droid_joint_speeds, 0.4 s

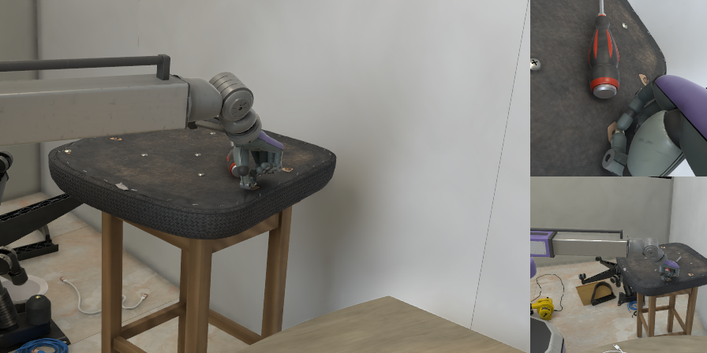R joints -52 88 306 16 -53 -38, 557 730 199, 11 -2 -99, 14 99 0, 0, tips 18 37 102, 19 57 102, 6 33 81, -8 30 73, -17 31 65. Torso joints 431. Camera 964 -713 783, -24 91 -35, 96 28 7

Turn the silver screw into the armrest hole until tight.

[-0.20, -0.01, -0.017, -1.32, -0.12, 2.91, 1.00, 0.000, 0.000, 0.000, 0.000, -0.002, -0.002, 0.000, 0.004, -0.001, 0.000, -0.002, -0.004, -0.003, 0.001, -0.001, 0.000]
